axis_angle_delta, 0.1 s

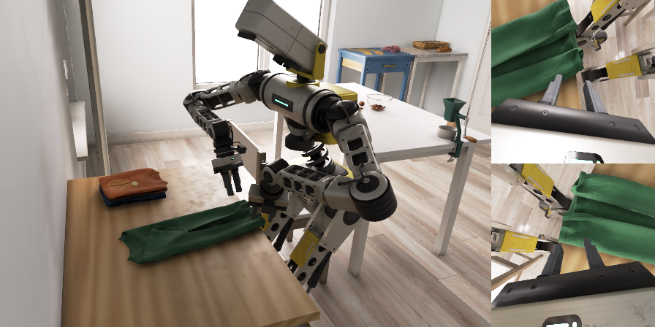R 233 -68 56, -9 42 -90, 86 49 14, 40. L 232 116 55, -7 -42 -90, -87 46 -14, 42. Base. Camera 803 1041 710, -44 -80 -41, -88 47 3

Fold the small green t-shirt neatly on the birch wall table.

right position: 0.3 -0.5 0.1; rotation: -0.10 -0.31 0.94 7.9
left position: 0.3 0.3 0.1; rotation: 0.12 -0.33 -0.94 8.1
base: 0.0 0.0 0.0
